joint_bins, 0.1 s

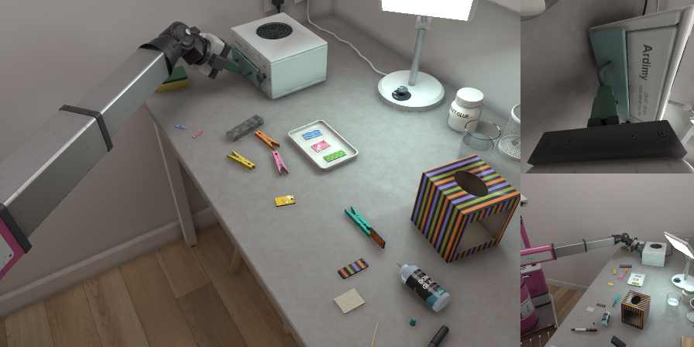R joints -84 91 225 225 -38 -54 -38, 134 1088 54, 55 55 -63, 44 45 78, 0. Camera 541 66 690, -24 69 -69, 96 28 -6

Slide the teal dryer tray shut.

127 129 127 127 128 127 128 0
